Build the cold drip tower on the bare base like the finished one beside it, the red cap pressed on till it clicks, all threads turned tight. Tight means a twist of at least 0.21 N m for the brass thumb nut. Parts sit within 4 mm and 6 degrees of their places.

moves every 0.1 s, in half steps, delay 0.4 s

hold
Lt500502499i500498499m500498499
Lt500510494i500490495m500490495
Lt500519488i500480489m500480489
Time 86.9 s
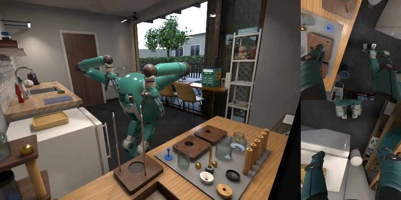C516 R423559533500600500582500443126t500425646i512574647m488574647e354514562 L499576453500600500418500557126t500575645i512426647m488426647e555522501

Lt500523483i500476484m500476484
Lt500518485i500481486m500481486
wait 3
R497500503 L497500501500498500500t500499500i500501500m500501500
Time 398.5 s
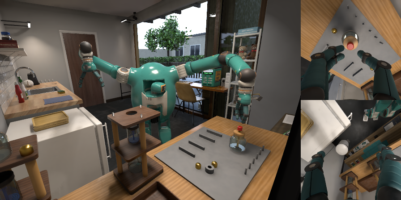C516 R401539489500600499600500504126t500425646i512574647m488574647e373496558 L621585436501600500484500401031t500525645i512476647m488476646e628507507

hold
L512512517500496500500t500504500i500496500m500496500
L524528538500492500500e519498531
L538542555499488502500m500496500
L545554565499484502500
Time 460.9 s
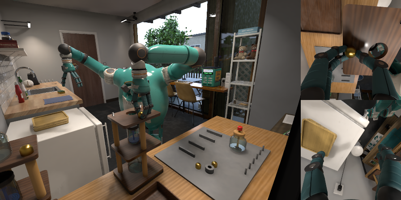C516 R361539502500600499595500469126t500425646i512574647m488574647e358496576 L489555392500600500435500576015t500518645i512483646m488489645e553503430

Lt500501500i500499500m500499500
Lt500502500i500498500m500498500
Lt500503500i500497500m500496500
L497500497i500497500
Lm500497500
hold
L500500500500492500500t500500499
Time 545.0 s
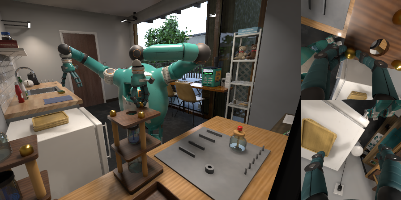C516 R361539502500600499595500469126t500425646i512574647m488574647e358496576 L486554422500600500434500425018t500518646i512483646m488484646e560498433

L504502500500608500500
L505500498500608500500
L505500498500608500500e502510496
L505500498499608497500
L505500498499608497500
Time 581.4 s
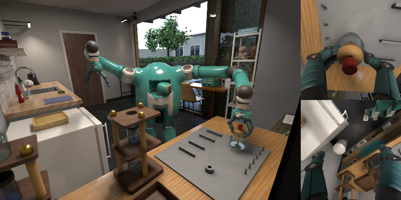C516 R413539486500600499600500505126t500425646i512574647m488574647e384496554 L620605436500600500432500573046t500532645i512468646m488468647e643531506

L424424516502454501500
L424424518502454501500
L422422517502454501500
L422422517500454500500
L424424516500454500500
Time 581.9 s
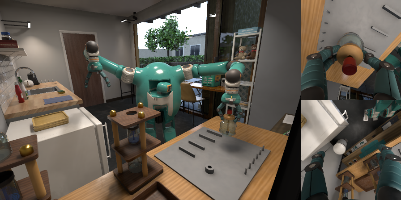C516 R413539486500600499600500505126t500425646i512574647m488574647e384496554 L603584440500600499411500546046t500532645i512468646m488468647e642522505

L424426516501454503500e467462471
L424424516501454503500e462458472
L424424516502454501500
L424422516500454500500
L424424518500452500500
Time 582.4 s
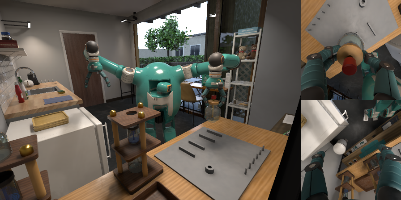C516 R413539486500600499600500505126t500425646i512574647m488574647e384496554 L582563444500600499400500504046t500532645i512468646m488468647e635514498

L424424518500452500500
L424424516502454501500
L422422517501454503500e436444486
L424424518499454502500e435430498
L424424516500454500500e430432503
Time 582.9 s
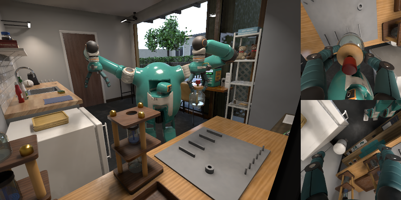C516 R413539486500600499600500505126t500425646i512574647m488574647e384496554 L561543448500600499408500460046t500532645i512468646m488468647e623503490

L426426517500456500500e428446499
L429428516500458500500e432444513
L444444512502464501500e439446518
L459458507499476502500e457460517
L478476505499486502500e476480509
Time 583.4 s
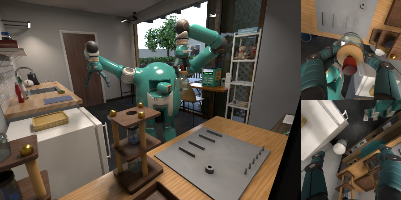C516 R413539486500600499600500505126t500425646i512574647m488574647e384496554 L540522453500600500434500425046t500532645i512468646m488468647e605487487

L493490501500494500500e493498501
Le496500498
L500498500
hold
B501498499
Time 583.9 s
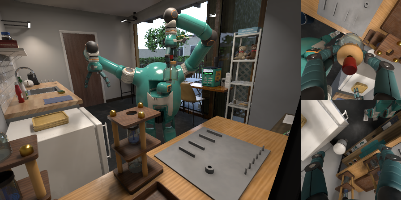C516 R413539486500600499600500505126t500425646i512574647m488574647e384496554 L528510455500600500455500411046t500532645i512468646m488468647e590475490

B505493495
B511487489
B517480483
B521474479
B524469476
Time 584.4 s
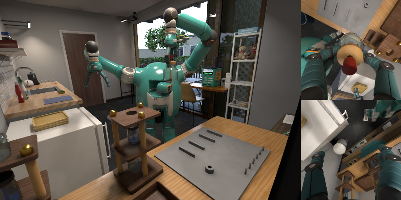C516 R412539486500600499600500505126t500425646i512574647m488574647e383496554 L528510455500600500454500411046t500532645i512468646m488468647e590475489

B526467474
B526467474
B525468474
B523471476
B520474479
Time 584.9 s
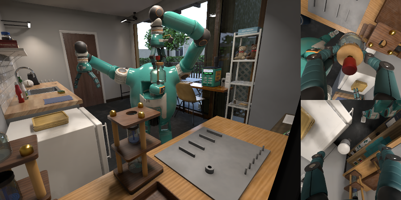C516 R394539482500600499600500497126t500425646i512574647m488574647e372496553 L507510443500600500448500415046t500532645i512468646m488468647e574475474

B516480484
B511486489
B506493494
hold
hold
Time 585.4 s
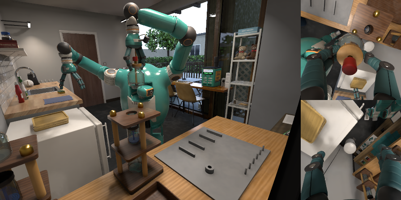C516 R372539480500600499599500488126t500425646i512574647m488574647e356496553 L480510431500600500440500420046t500532645i512468646m488468647e549475456

hold
hold
hold
L486508483
L472516465
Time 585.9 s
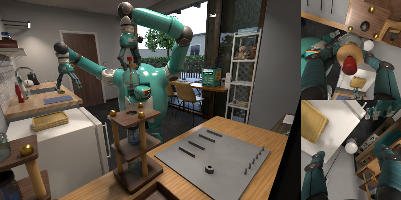C516 R369539481500600499599500487126t500425646i512574647m488574647e352496553 L476510429500600500439500421046t500532645i512468646m488468647e543475452

L458526448
L452528442
L461524451
L475514469
L489504486
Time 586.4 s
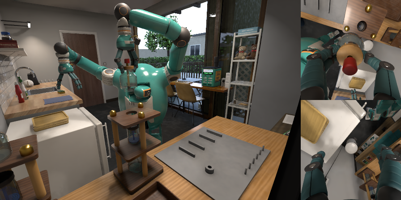C516 R368539481500600499599500487126t500425646i512574647m488574647e352496553 L472513424500600500439500421046t500532645i512468646m488468647e540477450

L497500497
hold
hold
hold
hold
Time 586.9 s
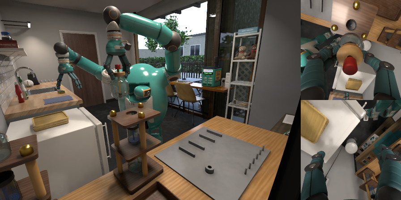C516 R368539480500600499599500487126t500425646i512574647m488574647e352496553 L464518414500600500439500421046t500532645i512468646m488468647e528482447

hold
hold
L501496503t500483496i500514497
hold
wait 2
L517502488501500498500
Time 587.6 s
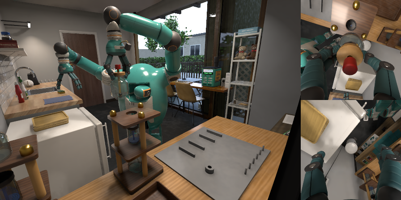C516 R368539480500600499599500487126t500425646i512574647m488574647e352496553 L464518414500600500439500421046t500532645i512468646m488468647e528482447

L532506473
L542510467501500498500
L541510468501500498500
L535514472501500498500
L529518476501500498500
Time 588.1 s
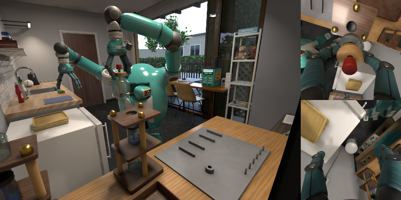C516 R368539481500600499599500487126t500425646i512574647m488574647e352496553 L467518413501600500439501421046t500532645i512468646m488468647e529482447

L517520486
L506524496
L502524501
L502522501
L500522500
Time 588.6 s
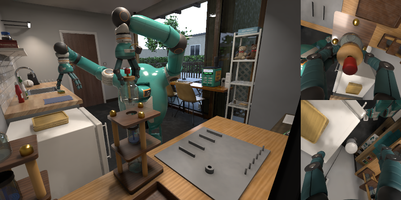C516 R368539480500600499599500487126t500425646i512574647m488574647e352496553 L477523405502600501439502421046t500532645i512468646m488468647e534485444

L500524500
L500524500
L500522500
L499522502
L499522502
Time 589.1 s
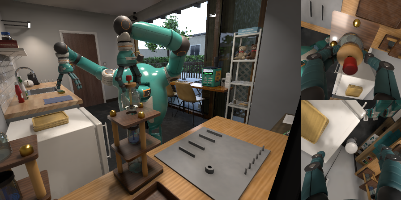C516 R368539480500600499599500487126t500425646i512574647m488574647e352496553 L477530405502600501439502421046t500532645i512468646m488468647e537488443

hold
L502500501
hold
hold
L500500500t500487497i500511498m500511498
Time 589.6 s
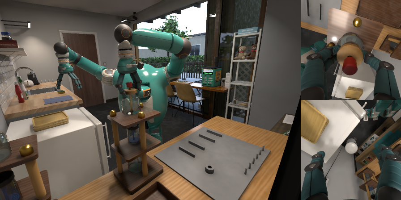C516 R368539480500600499599500487126t500425646i512574647m488574647e352496553 L477537405502600501439502421046t500532645i512468646m488468647e539490441

Lt500496499i500504499m500504499
Lt500501500i500499500m500499500
Lt500502500i500498500m500498500
Lt500503500i500497500m500497500
Lt500504500i500496500m500496500
Lt500507500i500493500m500493500
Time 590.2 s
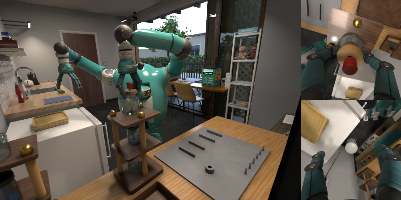C516 R368539480500600499599500487126t500425646i512574647m488574647e352496553 L477537405502600501439502421047t500532645i512468646m488468647e540491441

Li500495500m500495500
hold
hold
L500496500
L500476500
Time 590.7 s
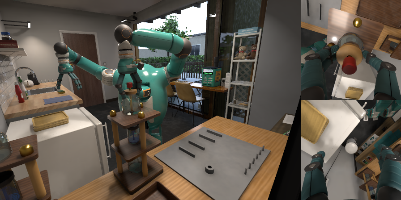C516 R368539480500600499599500487126t500425646i512574647m488574647e352496553 L477537405502600501439502421057t500537646i512463647m488463647e539491441

L499452502
L499426502
L501408503
L507402508e470450532
L517412517e486444540
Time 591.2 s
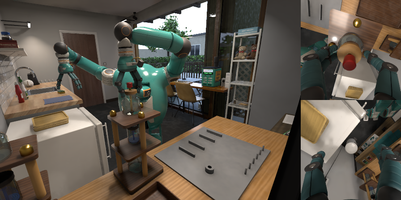C516 R368539480500600499599500487126t500425646i512574647m488574647e352496553 L477533405502600501439502421063t500541645i512460647m488460647e539490441

L541446539e541448539
L567490560e598464532
L580510570
L579514572
L571510566
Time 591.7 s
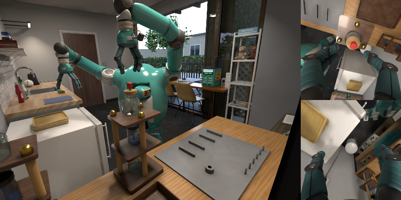C516 R368539480500600499599500487126t500425646i512574647m488574647e352496553 L480509408502600501439502421063t500541645i512460647m488460647e533478449

L564510561
L547508546
L532506530
L516504514501500498500
hold
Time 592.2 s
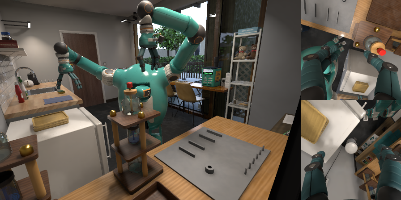C516 R368539480500600499599500487126t500425646i512574647m488574647e352496553 L500512426502600500439502421063t500541645i512460647m488460647e561473458

hold
hold
hold
hold
hold
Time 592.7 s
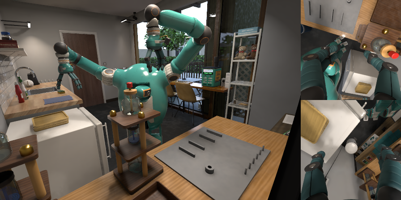C516 R368539480500600499599500487126t500425646i512574647m488574647e352496553 L506513432503600501439502421063t500541645i512460647m488460647e570474461

hold
hold
hold
hold
hold
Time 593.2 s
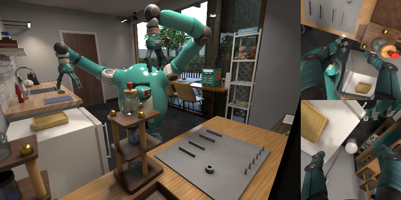C516 R368539480500600499599500487126t500425646i512574647m488574647e352496553 L506513432503600501439502421063t500541645i512460647m488460647e570474461

hold
hold
hold
hold
hold
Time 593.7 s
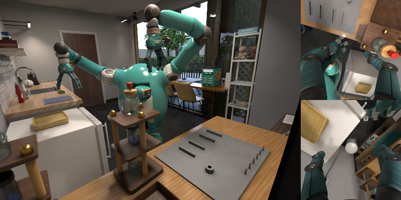C516 R368539480500600499599500487126t500425646i512574647m488574647e352496553 L506513432503600501439502421063t500541645i512460647m488460647e570474461

done
